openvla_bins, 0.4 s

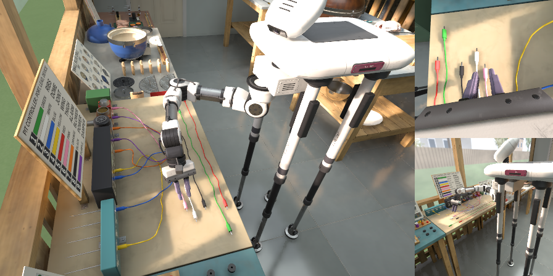R -86 211 979, 18 95 25, -89 26 -36, 23. Base. Camera 882, 5 -74 -67

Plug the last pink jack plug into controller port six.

129 131 130 128 130 130 54 128 128 128
